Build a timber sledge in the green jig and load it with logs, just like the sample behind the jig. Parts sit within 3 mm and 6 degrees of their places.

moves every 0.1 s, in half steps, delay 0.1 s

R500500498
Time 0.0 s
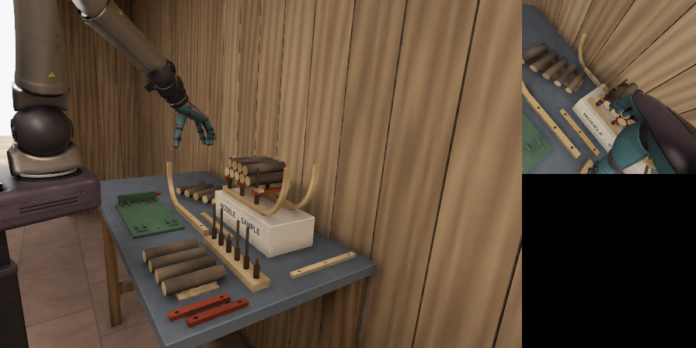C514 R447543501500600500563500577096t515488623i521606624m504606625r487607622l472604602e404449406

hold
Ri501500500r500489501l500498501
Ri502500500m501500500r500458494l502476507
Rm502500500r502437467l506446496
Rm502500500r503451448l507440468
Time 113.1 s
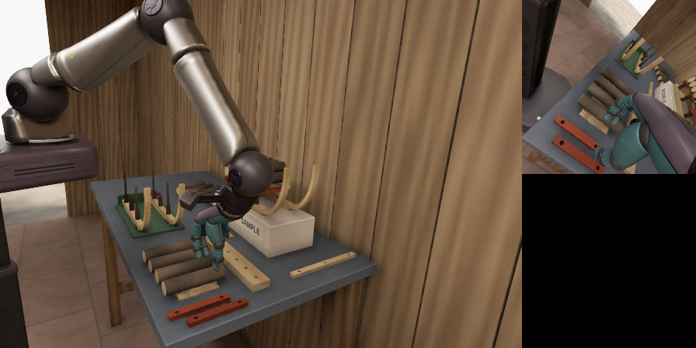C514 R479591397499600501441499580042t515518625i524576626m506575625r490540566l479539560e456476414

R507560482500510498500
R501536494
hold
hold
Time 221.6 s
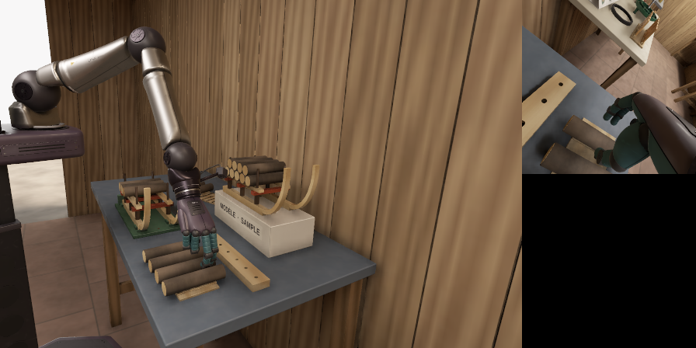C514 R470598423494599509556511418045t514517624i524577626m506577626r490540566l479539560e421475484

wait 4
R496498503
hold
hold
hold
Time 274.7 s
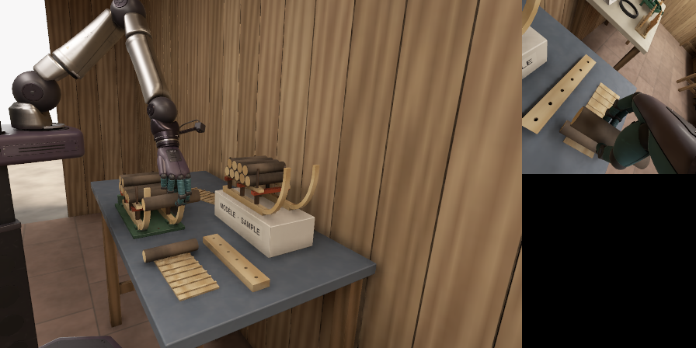C514 R445570460487597519554523419030t515524624i524569625m506569625r490542556l478541551e393446515

R441442593509500506500
R438452598509500506500
R435462603510500508500
R434470605510500508500
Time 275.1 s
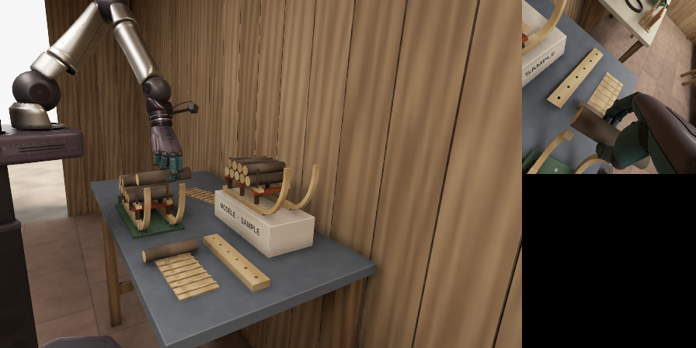C514 R435560478483596524553529420030t515524624i524569625m506569625r490543556l478541551e375439525

R434478607510500508500e406484541
R434486607510500508500e409494545
R432492608510500508500e413500542
R434502605510500508500e415510546
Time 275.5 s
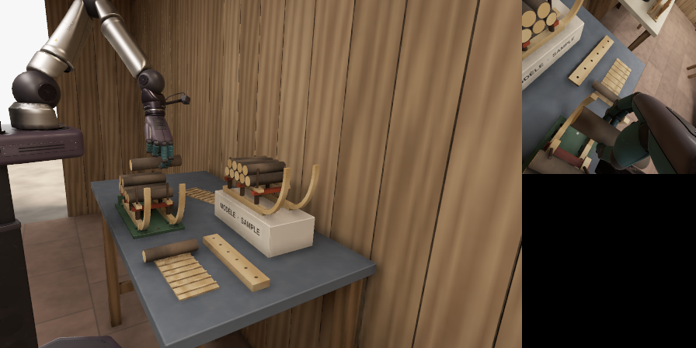C514 R423557498479593529551536422030t515524624i524569625m506569625r490543556l478541551e358437533

R433512603510500508500e426514539
R440530596509500506500
R448548584509500506500
R459566568507500507500
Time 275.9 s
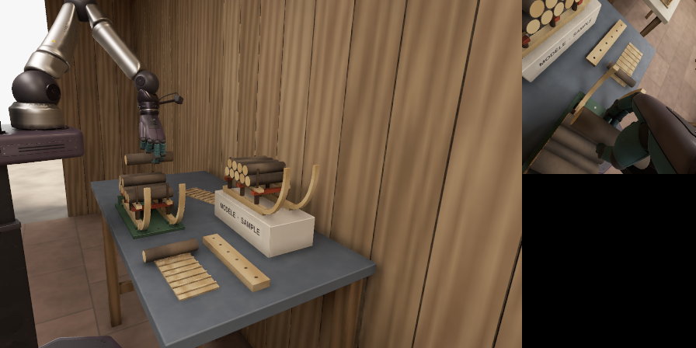C514 R412560516476591534550542424030t515524624i524569625m506569625r490543556l478541551e348440540

R469580547507500507500
R481580528507500507500
R490568512
R496544503505500503500e551512500
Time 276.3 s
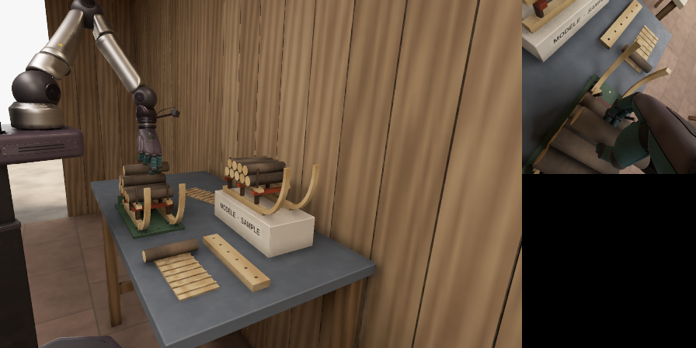C514 R406573525472588538548547426030t515524624i524569625m506569625r490543556l478541551e356445544

R500522498e531502494
hold
hold
R500498498
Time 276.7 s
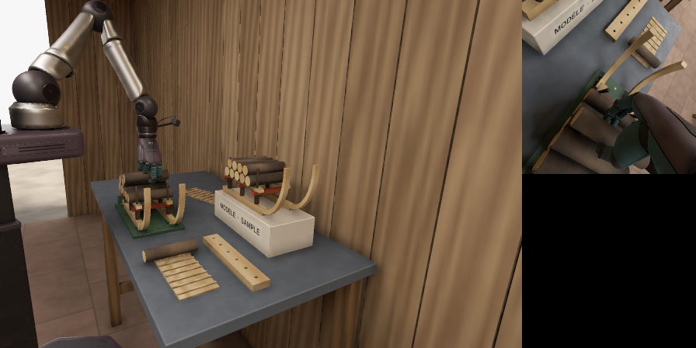C514 R406578526471587539548549427030t515524624i524569625m506569625r490543556l478541551e360446543

hold
hold
hold
R501500496
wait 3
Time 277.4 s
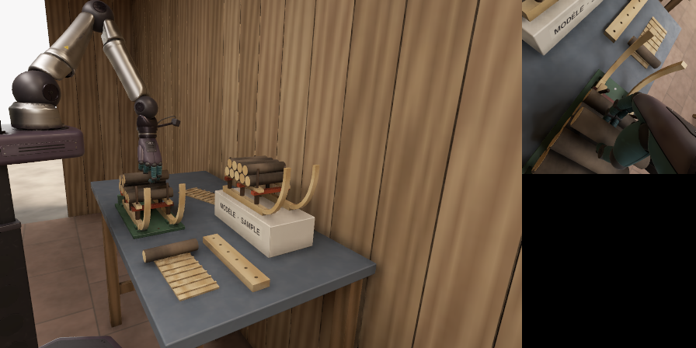C514 R406578526471587539548549427030t515524624i524569625m506569625r490543556l478541551e360446543

R501512496
R501522496
R502528498
R500524500
R498514498
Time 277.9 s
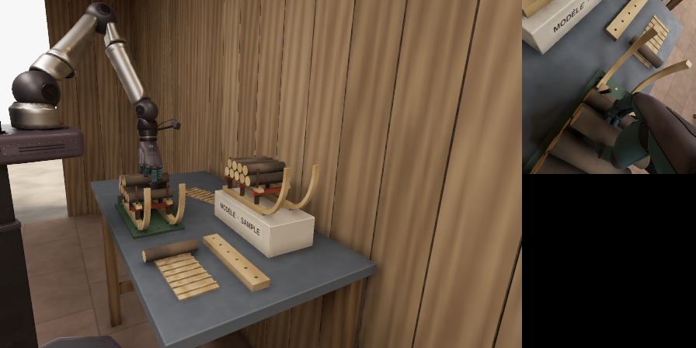C514 R406582526471587539548549427030t515524624i524569625m506569625r490543556l478541551e364448544

hold
hold
hold
hold
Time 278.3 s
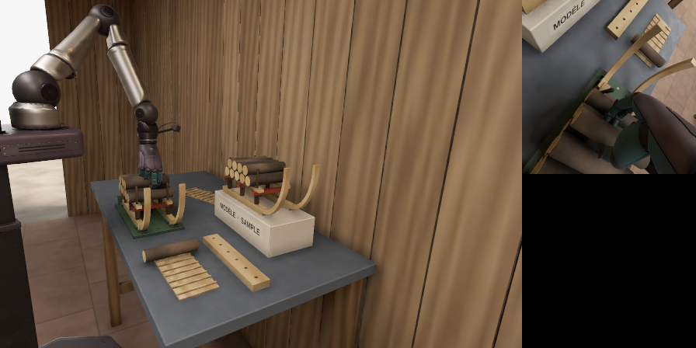C514 R406583526471587539548549427030t515524624i524569625m506569625r490543556l478541551e365448544

Rt501511498i499495499m500494498
R500498498t500501500i500499500m500499500
R500496498t500498500i500502500m500502500
R500494498t500497500i500505500m500504500
R502486491t500494500i500507500m500507500r500499502l500499501
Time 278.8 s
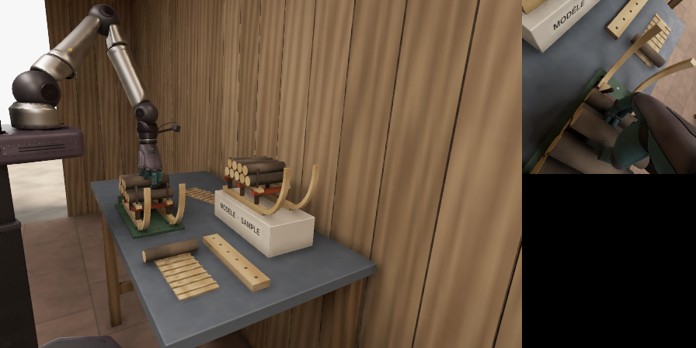C514 R406582526471587539548549427036t515521624i524572625m507572625r490543556l478541551e365448544

R509474484r500497503l501497503
R516456476498500498500t500497500r500498506l501498505
R522442467495500497500r500499504
R530444449493500495500r500500503l500500502
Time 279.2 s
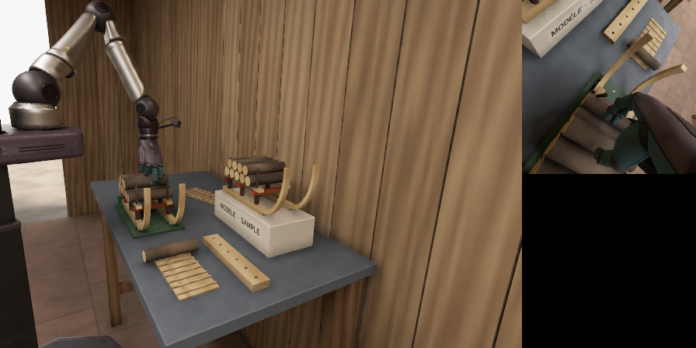C514 R409576522472588538548547426046t515516624i524577625m507577626r490540561l479539556e361445542

R539456431491500494500r500500502l500500502
R551478410490500490500r500500502
R561496396488500490500r500500502l501500502
R563514387485500489500r500500502
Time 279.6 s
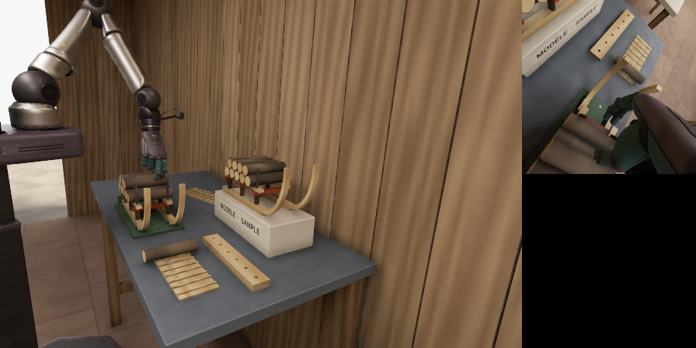C514 R417571508476591533550540424046t515516624i524577625m507577626r490540564l479539558e365444538

R563524385485500489500r500500502l500500502
R561528388485500489500
R563530387485500489500l500500501
R561534388485498489500
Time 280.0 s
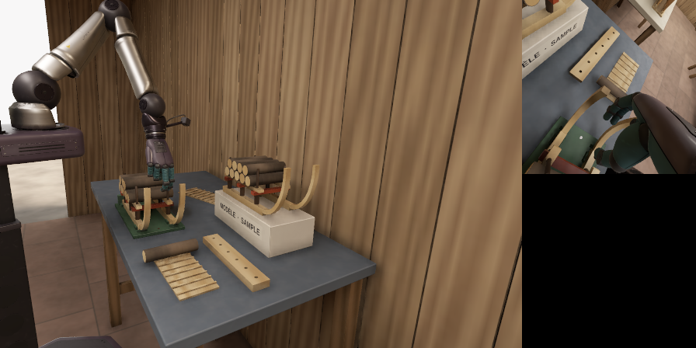C514 R429576487482595525553530421046t515516624i524577625m507577626r490540566l478539559e382448532

R559538390485498489500e596524421
R558546392485500489500e593528414
R555554399485500489500
R546564415487500488500
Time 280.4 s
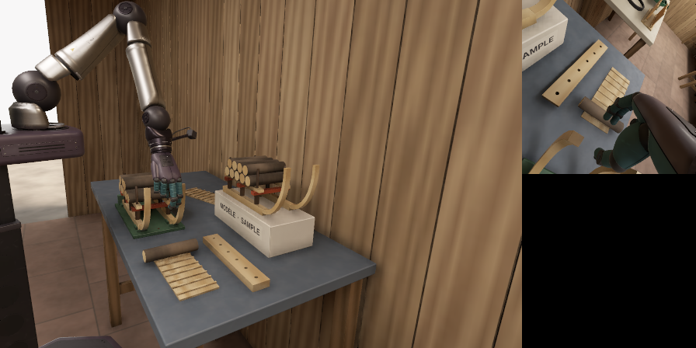C514 R440584468488598516555520419046t515516624i524577625m507577626r490540566l479539560e399453517

R536572434487500488500
R520568457490500492500
R510554478493500493500
R502532491
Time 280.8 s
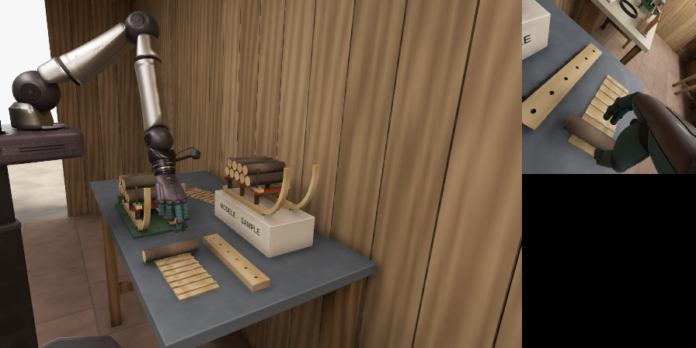C514 R445596458493599510556512418046t515516624i524577625m507577626r490540566l479539560e411462507

hold
hold
hold
hold
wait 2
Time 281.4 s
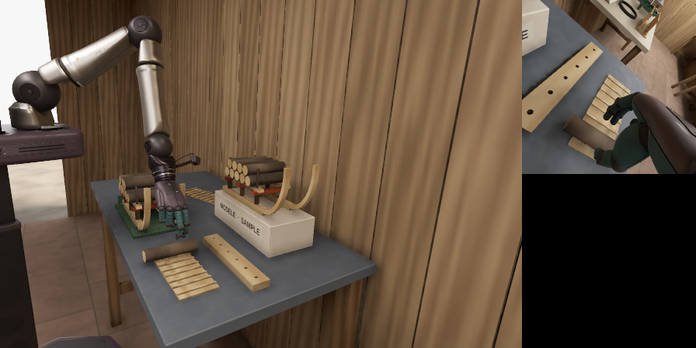C514 R445598458494599509556511418046t515516624i524577625m507577626r490540566l479539560e412463506

R496498501
hold
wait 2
R500516498t500501500m500499500
R500534498t501507499i499497500m500496499l500500499
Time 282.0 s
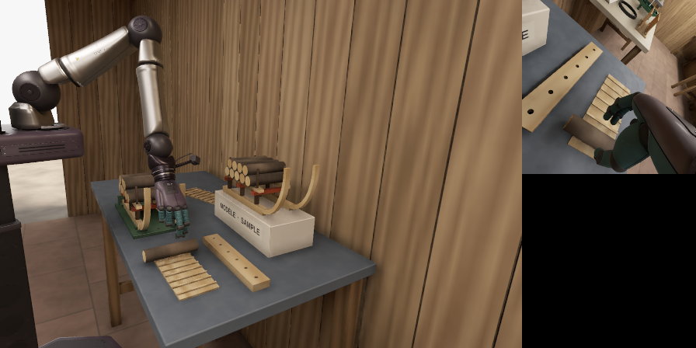C514 R445598458494599509556511418046t515516624i524577625m507577626r490540566l479539560e412464506

R500554498t500503500i500497500m500497500l501500500
R500562500t501508499i499495500m500496499r500500499l500500499
R500558500t500499500i500499500m499500500r500500501l500500501
R498544500i500501500m500501500r500500501
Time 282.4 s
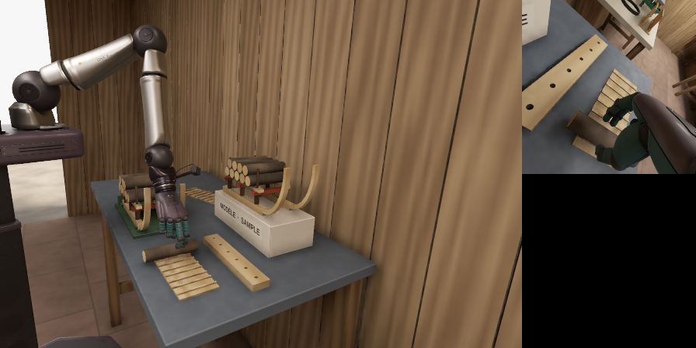C514 R446609458494599509556511418035t516523624i523573625m506573625r490540565l478539559e417472503

R498526498500500498500
hold
hold
hold
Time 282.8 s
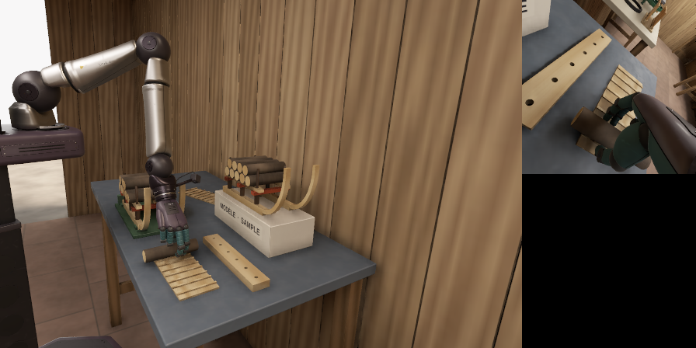C514 R446612458494599509556510418040t515520624i524574625m507575625r490540566l478539560e419475502

Rt500504500i500495500m500495500
hold
Ri500495500m500495500
Rt500499500i500499500m499500500
Rt500508499i500496499m500497499r500500498l501500499
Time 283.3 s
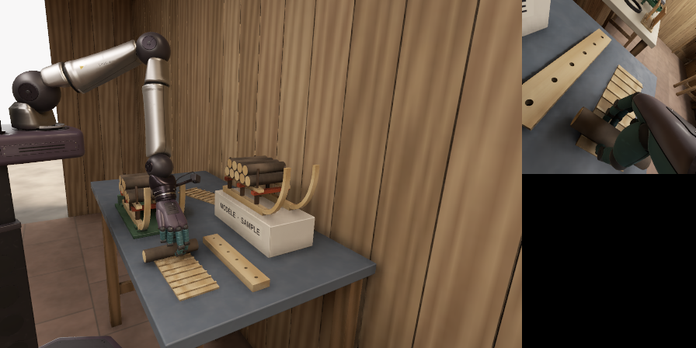C514 R446612458494599509556510418033t515522624i524570625m506571625r490540566l479539560e419475502

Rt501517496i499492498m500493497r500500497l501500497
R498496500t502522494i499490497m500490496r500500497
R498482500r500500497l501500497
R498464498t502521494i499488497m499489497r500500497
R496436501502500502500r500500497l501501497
